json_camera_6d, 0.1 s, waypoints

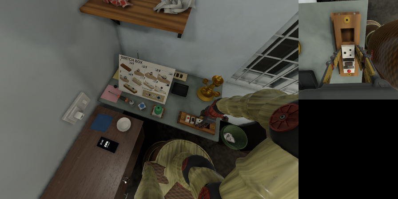R 359 158 803, 0 45 89, -33 84 -42, 54. Base. Camera 852, 0 -45 -89
{"arm": {"position": [0.359, 0.158, 0.803], "rotation": [0.944, 0.293, -0.152, -0.330, 0.843, -0.424], "gripper": 0.054}, "base": [0.000, 0.000, 0.000]}

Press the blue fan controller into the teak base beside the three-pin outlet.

{"arm": {"position": [0.354, 0.152, 0.795], "rotation": [0.944, 0.293, -0.153, -0.330, 0.842, -0.427], "gripper": 0.054}, "base": [0.000, 0.000, 0.000]}
